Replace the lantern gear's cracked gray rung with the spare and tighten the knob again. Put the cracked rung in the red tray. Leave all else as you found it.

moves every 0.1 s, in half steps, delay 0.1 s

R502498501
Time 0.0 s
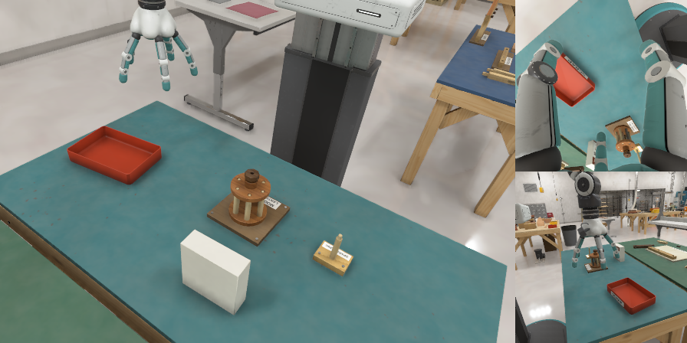C539 R448600469500600500587500451158t500410647i585472647m553573647r447573647l415472647e499451487

R507498494500510500500t500504500i496501500m498497500r502497500l504501500
R517500486500524500500t500507500i493502500m496494500r504494500l507502500
R531502470500544500500t500510500i491503500m494492500r506492500l509503500
R544504456500566500500t500510500i490503500m494492500r506492500l510503500
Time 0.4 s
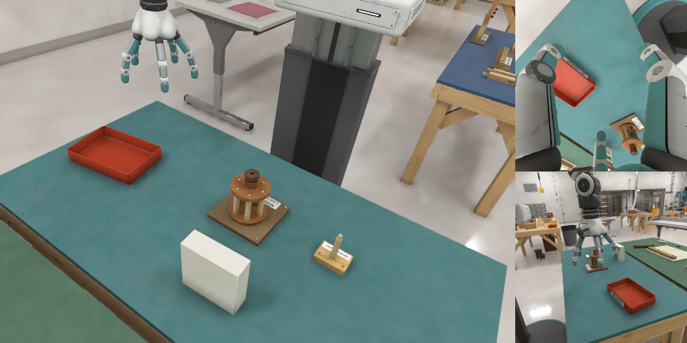C539 R451600466500600500580500440153t500416647i580474647m550568647r450568647l420474647e500451486

R551504446500580500500t500509500i490503500m494492500r506492500l510503500
R552504444500584500500t500506500i490504500m494491500r506491500l510504500
R552502444500584500500t500505500i490504500m494491500r506491500l510504500
R553504445497584501500t500505500i490504500m494491500r506491500l510504500
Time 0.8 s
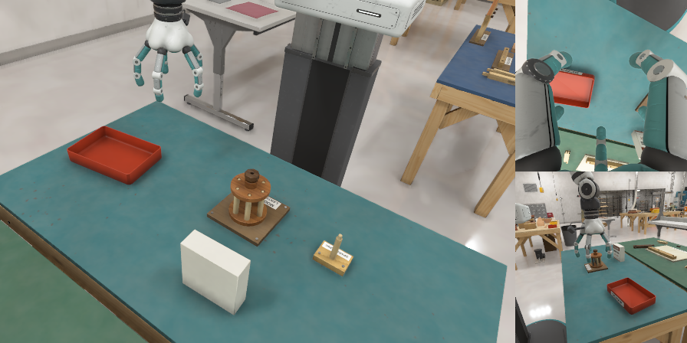C539 R462602453500600501526501403126t500427647i566479647m541556647r459556647l434479647e505450478

R553504445497584501500t500507500i490503500m493491500r507491500l510503500
R553504447498584499500t500507500i489503500m493491500r507491500l511503500
R552504444498584499500t500508500i489503500m493491500r507491500l511503500
R552504444500584500500t500508500i489503500m493491500r507491500l511503500
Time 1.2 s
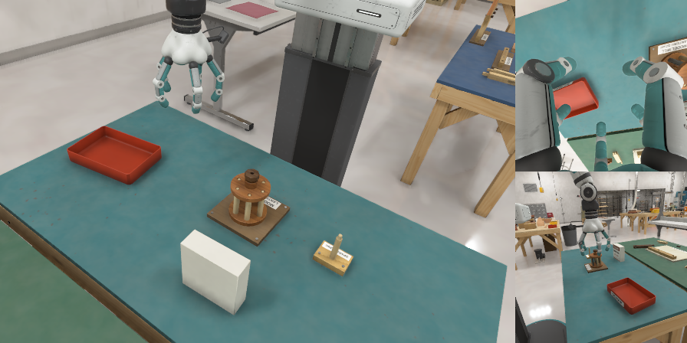C539 R473603441499600500464500407103t500435647i554482647m533546647r467546647l446482647e510450471

R552504444501582498500t500509500i495502500m497496500r503496500l505502500
R551504446498584499500t500509500i495502500m497496500r503496500l505502500
R551504446498584499500t500509500m498497500r502497500
R551504446498584499500t500505500i497501500l503501500
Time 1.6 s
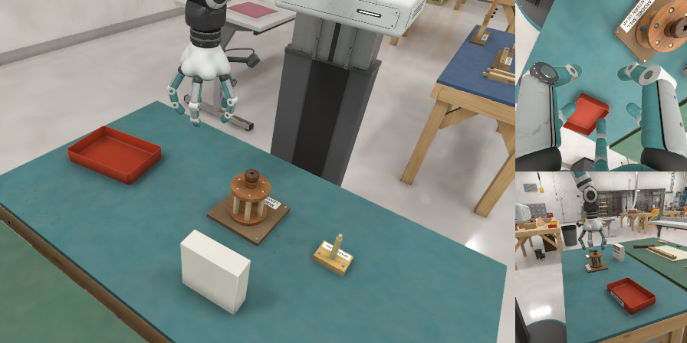C539 R485604428500600501417500445086t500446647i547485647m529540647r471540647l453485647e516451463

R552504444498584499500t500505500
R551504446498584499500t500503499i495502499m497496499r503496499l505502499
R551504446498584499500t500508498i488504497m493490497r507490497l512504497
R551504446498584499500t500502500i499500500m499499500r501499500l501500500
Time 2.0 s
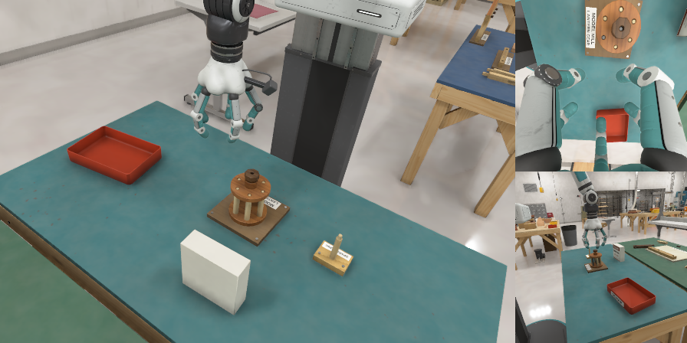C539 R494605417500600500400500496078t500451647i544486647m527537647r473537647l456486647e520452458

R552504444500584500500i503499501m502503501r498503501l496499501
R553504445500586500500m504505501
R550504448498580499500r498503500
R537502462498562499500i502499500
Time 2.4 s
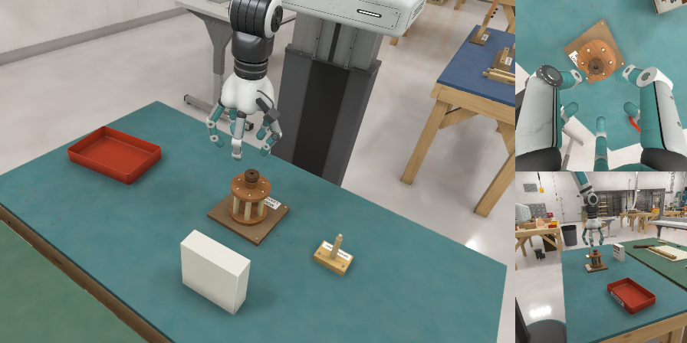C539 R507607403500600500421499561078t500452647i544486647m528538647r472538647l455486647e528455450

R523500478498540499500
R509498491498520499500
hold
hold
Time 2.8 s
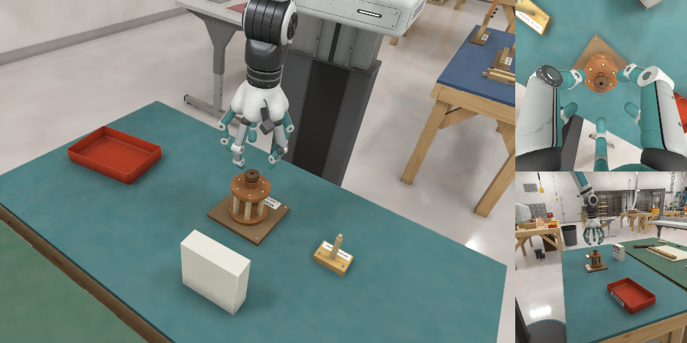C539 R510607400500600500434500575079t500452647i546485647m528538647r472538646l454486647e530456448

hold
hold
R498498504
R498496505
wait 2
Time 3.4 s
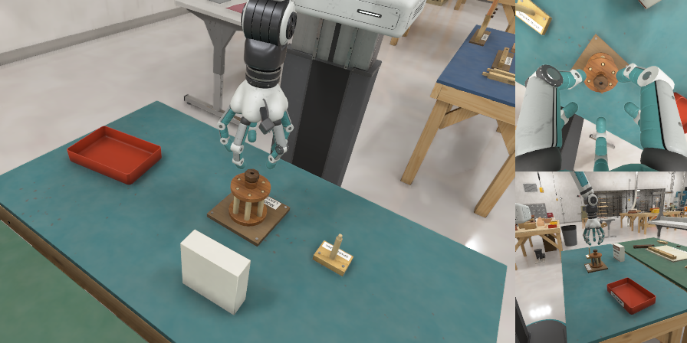C539 R510607400500600500434500575079t500452647i546485647m528538647r472538646l454486647e530456448

hold
R501510503500520500500t500503500i497501500m499498500r501498500l503501500
R502522501500544500500t500506500i494502500m497495500r503495500l506502500
R502532501500562500500t500509500i491503500m495493500r505493500l510503500
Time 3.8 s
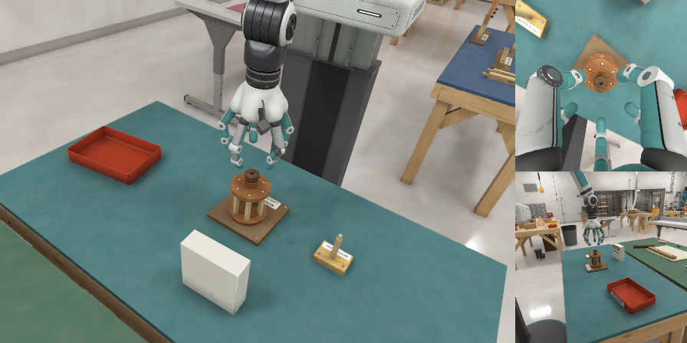C539 R510608400500600500442500582077t500454647i545485647m528538647r473538646l456486647e529457448

R502538501500572500500t500511500i489504500m493491500r507491500l511503500
R501540503500576500500t500511500i489504500m493491500r507491500l511503500
R499538502500574500500t500511500i488504500m493491500r507490500l511504500
R499532502499566502500t500511500i488504500m493490500r507490500l512504500
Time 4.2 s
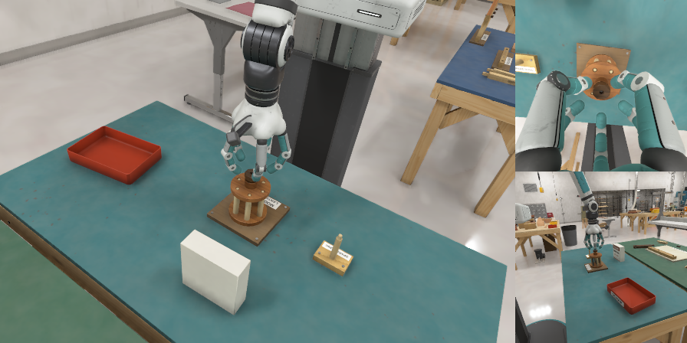C539 R510618400500600501498499600049t500468647i531490647m520527647r481527647l469490647e527464442

R499526502499552502500t500511500i488504500m493490500r507490500l512504500
R499514502498530499500t500504498i494502497m497495498r503496498l507502497
Rt500515493i480506489m488484490r512484490l520506489
R500498504500502500500t500520488i473509482m484478483r516478483l527509482
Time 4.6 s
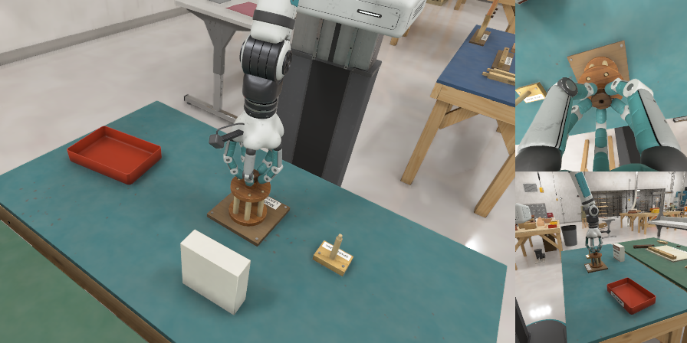C539 R510622400500600500523500597028t500478645i520493645m513517645r487518645l480494645e526466440

Rt500520490r515479485
Rt500521488i473509482m485478483r515478483l526509482
Rt500525484i468511476m481474477r518473477l532510476
R500496504500496500500t500527481i465512472m479471473r520470473l535511472
R500496504500494500500t500528481i464512471m479470472r520469472l536512471
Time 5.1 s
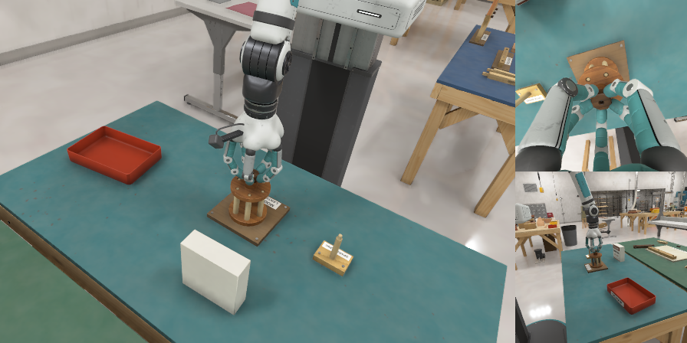C539 R510622400500600500523500597024t500479645i519494645m512516644r489517644l482494644e527467440

hold
R500496504500494500500l535512471
R500496504500468500500
R500496504500438500500
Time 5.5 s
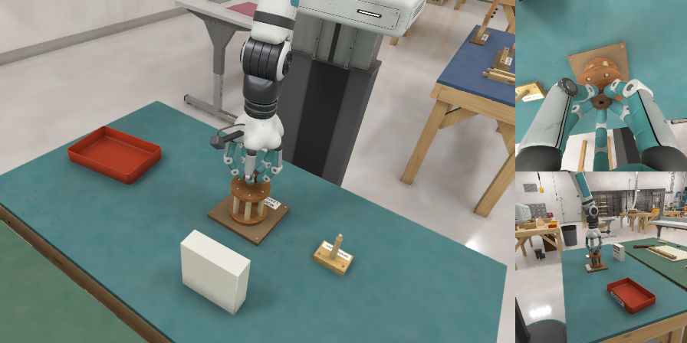C539 R510622400500600500512500599024t500480645i519495645m510517644r488515644l483493644e527467440

R500496504500414500500m482468472l534515471
R500496504500400500500
R501496503502394501500i463509471r522472472l534517470
R501496503502392501500
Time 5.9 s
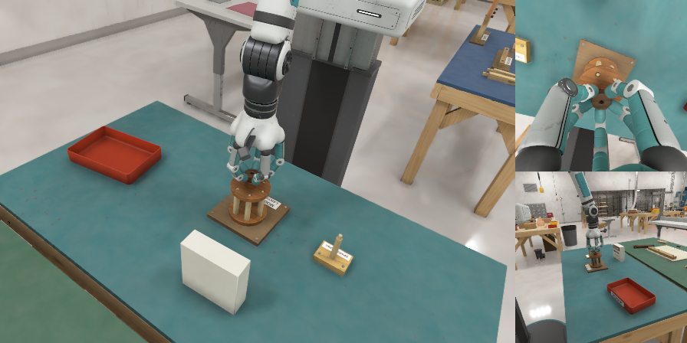C539 R510622400500600500446500584024t500480645i519496645m510517644r488515644l483492644e527467440

R501494503501392498500
R498496504501392498500i463508471m483467472r522471472l533517471
R499496502500392500500
R501494503500392500500
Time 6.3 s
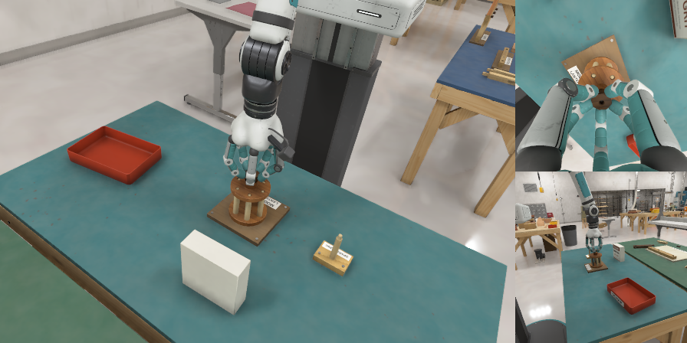C539 R510622400500600500405500530024t500480645i519495645m510517644r488516644l483493644e526467440

R501496503500394500500m483466471
R501496503500394500500
R501494503500394500500
R501496503500394500500
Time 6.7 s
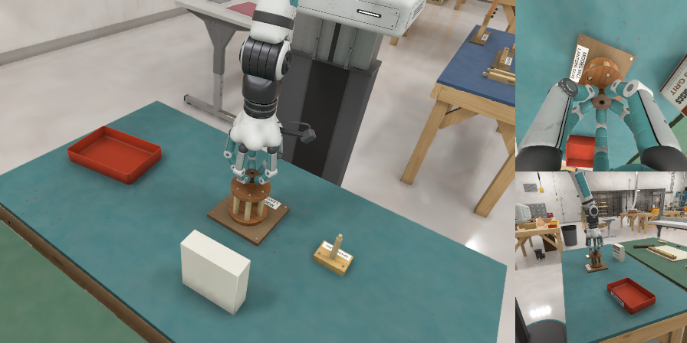C539 R510622400500600500417500444024t500480645i519495645m511517644r489516644l483494644e526466440

R501496503500394500500
R501496503500394500500
R501496503500394500500
R501496503500394500500
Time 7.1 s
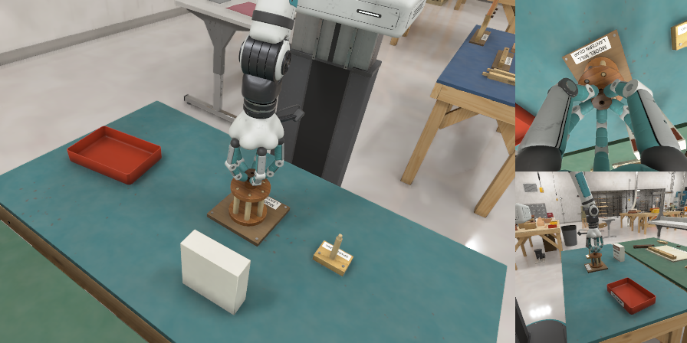C539 R510622400500600500471500404024t500480645i519493645m512516644r490517644l482495644e526466440

R503496503500394500500i465512472r518467471l535511471
R503494503500394500500i467517473m478472472r513465472l536505472
R503494503500394500500t500526482i469519474m476474473r510464473l536501473
R503494503500394500500t500526483i470521474m475475474r509464474l536500474
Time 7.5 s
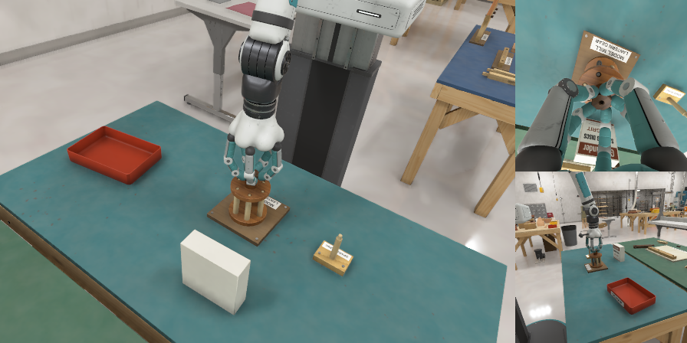C539 R510622400500600500548500412024t500481645i516488644m517512644r495519643l482501644e526467440

R502494505500394500500
R502494505500394500500t500525483i470521474m476476474r509465474l536501473
R500496504500394500500i471520476m478475476r510466475l536502474
R501496503500394500500t500525484i472519477m480476477l535504474
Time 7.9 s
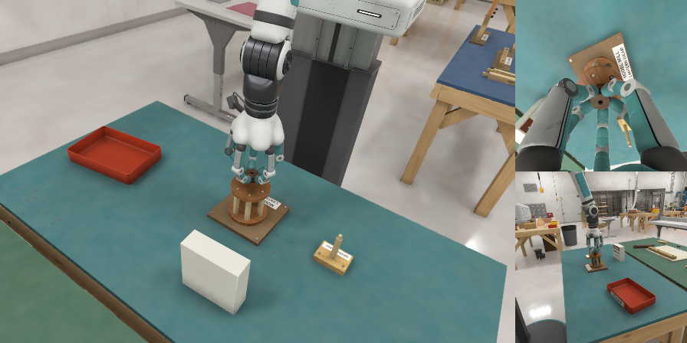C539 R510622400500600500598500482023t500480645i517492645m511515644r489517644l480495645e527466440

R499496502500394500500
R500496500500394500500t500525484i473517478m484475478r514469475
R500496500500394500500
R500496500500404500500i474517479m485475479l535507474
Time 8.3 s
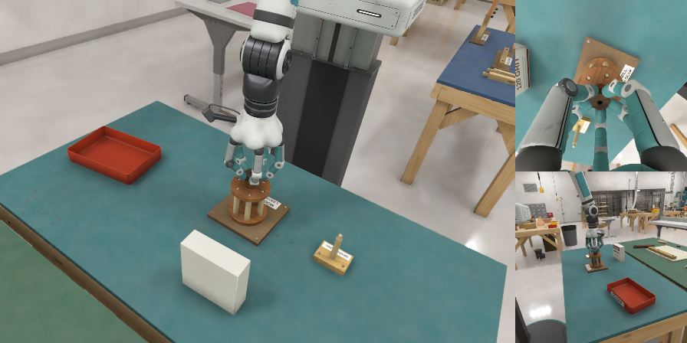C539 R510621400500600500582500557023t500480645i517493645m510515644r488516645l480494646e526466440

R502496501500418500500t500524484r514469476
R502496501502446501500
R502496501502478501500
hold
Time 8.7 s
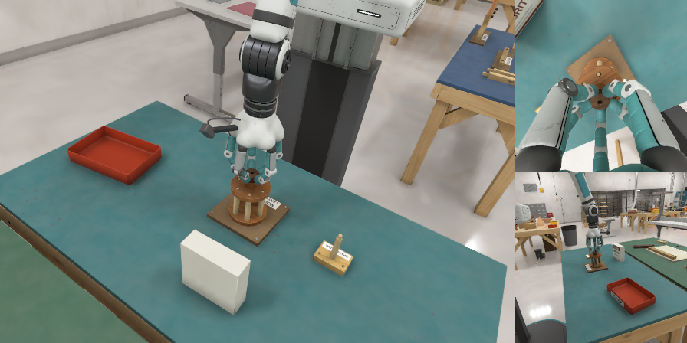C539 R510621400500600500552500585023t500480645i517493645m511515644r488516645l480494646e526466440

R502496501500500500500
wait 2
R502496501500504500500t500523486i474514481m486477482r515472477l533507477
R502496501500506500500t500511495i488507493m493489493r507486492l516503492
Rt500499500i500501500m499500500r500499500l501500500
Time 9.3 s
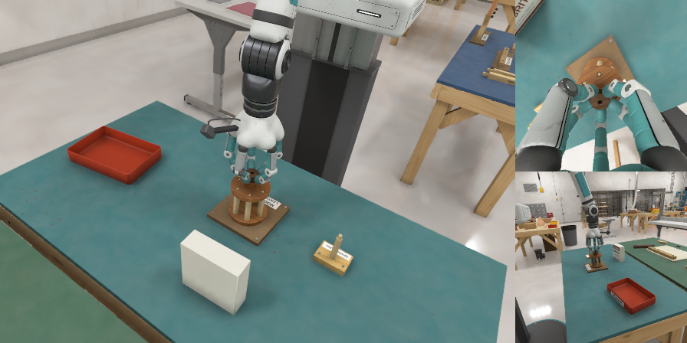C539 R510621400500600500553500585024t500480645i517492645m511515644r488516645l480494646e526466440

Ri500501500m500501500r499500500l500499500
Ri501501500l500499500
R502498501500508500500t500500499i500501499m500500499r499500499l500499499
R502498501500532500500t500499499i501501499m500501499r498500499l499499499
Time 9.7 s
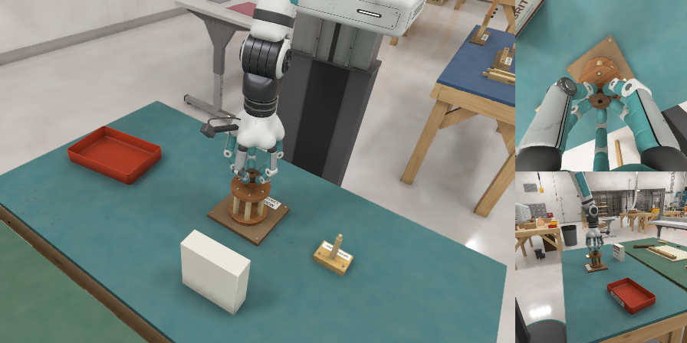C539 R510621400500600500554500584028t500477646i520491646m512517645r488518645l478494646e527466440

R501498503500562500500t500497500i502500499m501502499r497502500l497499500
R501498503500586500500t500497500i502501499m501502499l497499500
R501498503500600500500t500499500r499501500
R499498502500604500500
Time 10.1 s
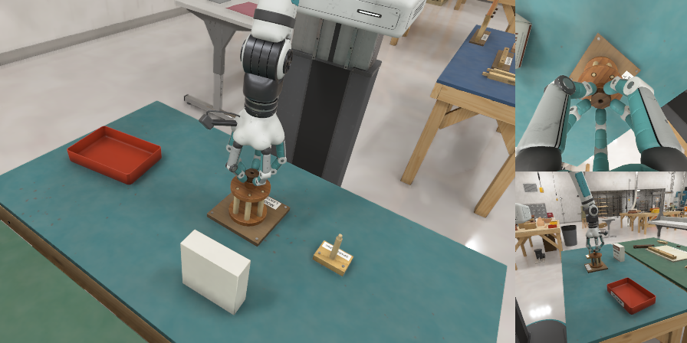C539 R510621400500600500588500548033t500474646i522491645m513519644r485520645l476492646e527466440

R498498504500606500500t500499500i502500500m501501501r500501500l499499500
R498498504500606500500i503500501m502502502r499502501l498499501
R499498502498606499500t500498501i503500501
R499498502498606499500m501502502
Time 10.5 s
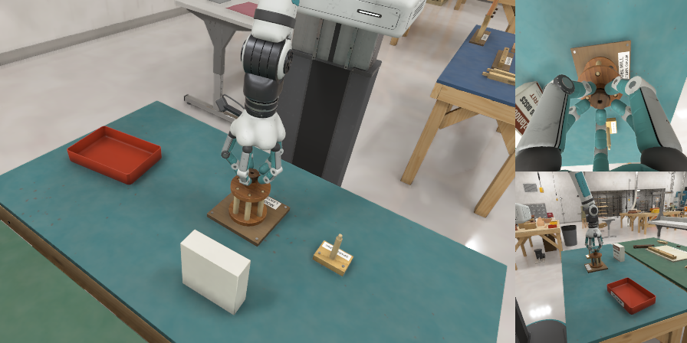C539 R510621400500600500598500481035t500474646i523491645m514520645r485520645l475492646e527466440

R499498502500606500500i502500501m501502501r499501501
R499498502500606500500
R499498502500606500500
R498498504500606500500r500501500
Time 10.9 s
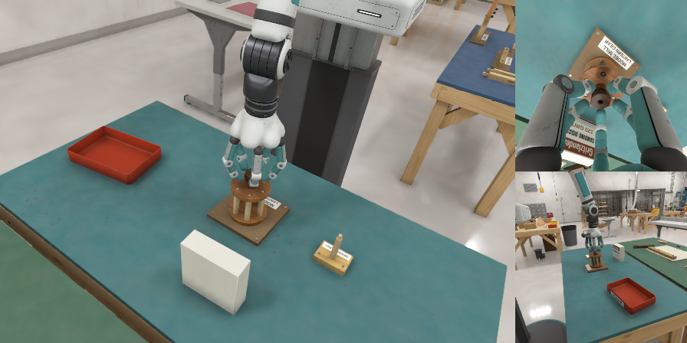C539 R510621400500600500556500417039t500472646i526492646m516522646r484522646l474491647e527466440

R498498504500606500500i501500500
R501500503498606499500
R501500503498604499500
R499498502500604500500
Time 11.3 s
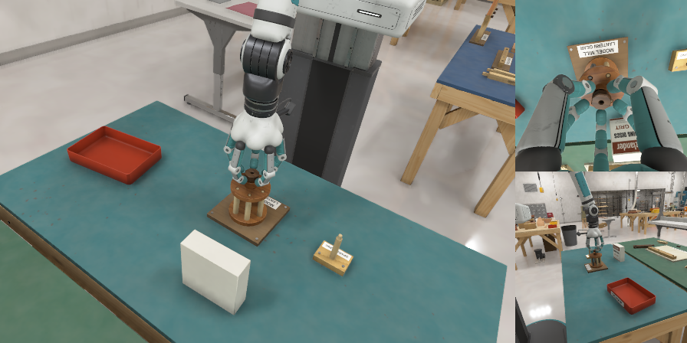C539 R510621400500600500471500404039t500472646i526492646m516522646r484523646l474491647e527466440

R499498502500606500500
R499498502500606500500
R498498504498606499500
R498498504498606499500
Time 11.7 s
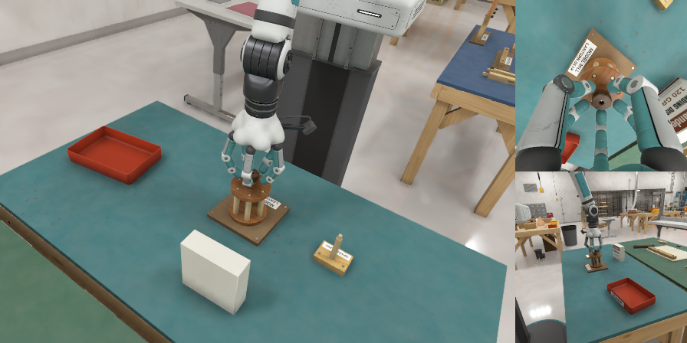C539 R510621400500600500412500453039t500472646i527492646m516522646r484523646l474491647e527466440

R499498502500606500500
R499498502500606500500
R501498503500606500500
R501498503500606500500
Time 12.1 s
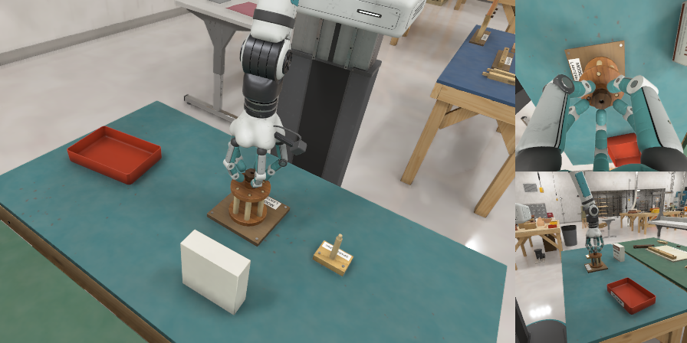C539 R510621400500600500405500530039t500472646i527492646m516522646r484523646l474491647e527466440

R499498502500606500500
R499498502500606500500
R498498504500606500500
R499498502500606500500
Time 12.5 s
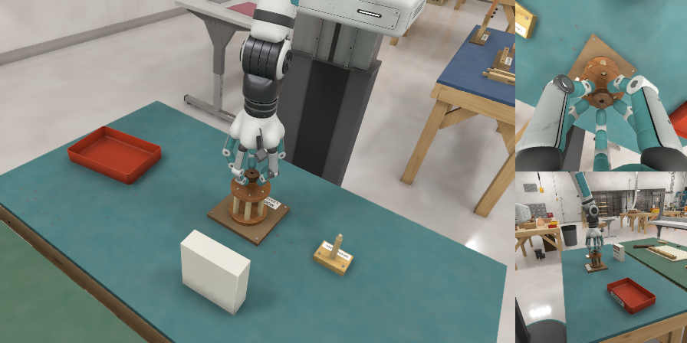C539 R510621400500600501446500584039t500472646i527492646m516522646r484523646l474491647e527466440

R499498502499596502500
R499498502499582502500
R501498503498554499500
hold
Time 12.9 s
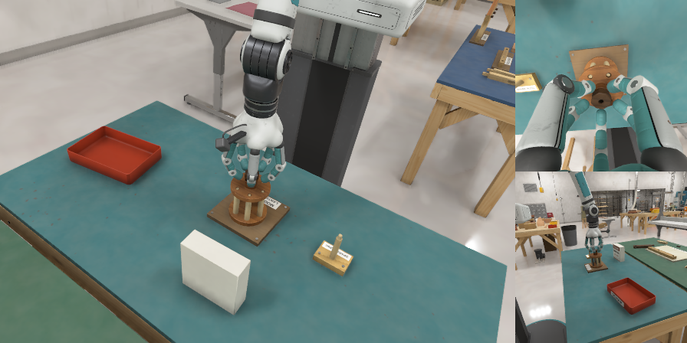C539 R510621400500600500519500598039t500472646i527492646m516522646r484523646l474491647e527466440

R498498504500504500500
hold
hold
R499498502500496500500l501500500
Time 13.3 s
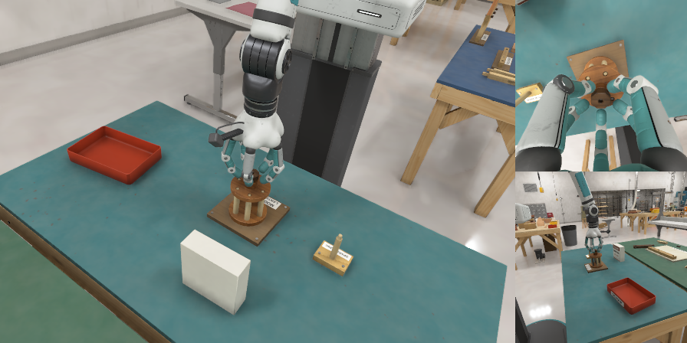C539 R510621400500600500524500597039t500472646i527492646m516522646r484523646l474491647e527466440

R499498502500494500500t500504500i496501500m498497500r502497500l504501500
Rt500505500m497496500r502496500l505502500
Rt500505500i496501500r502496500
Rt500504500i495501500m497496500r503496500l504501500
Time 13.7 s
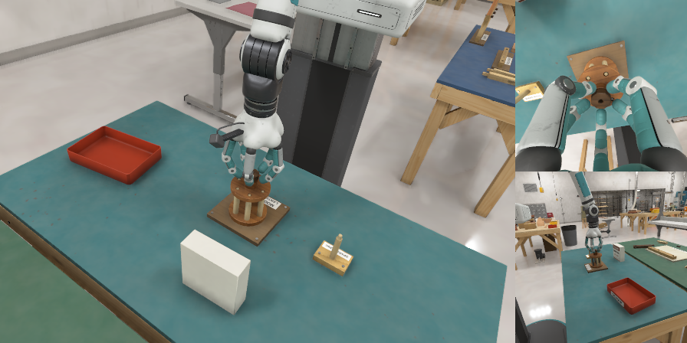C539 R510621400500600500521500598035t500475647i524492646m515521647r485521646l477492647e527466440

R501498503500494500500t500505498i492502497m495494497r505494497l508503497
R501498503500468500500t500512493i483506490m489485490r511486490l518506489
R500498504500440500500t500512493i483506490l518506489
R498498504500416500500i484505491r508489492
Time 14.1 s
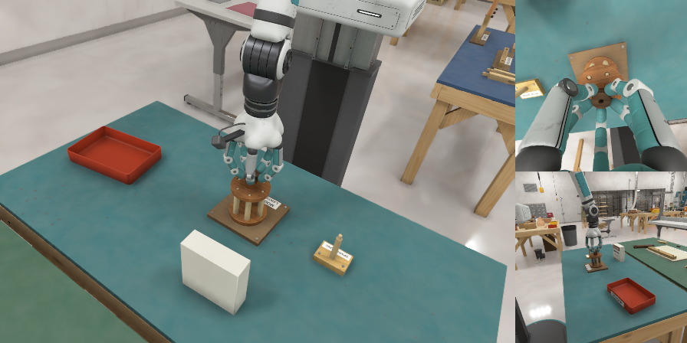C539 R510621400500600500505500600025t500479646i520494646m512517646r488516645l480493646e527466440

R499496502500402500500t500512493i482505489m489485489r509488491l519506489
R501496503500396500500t500515492i478506487m487482487r512485489l522508486
R501496503498394499500t500517490i475506484m485479483r514482486l525508483
R501496503500394500500t500517490
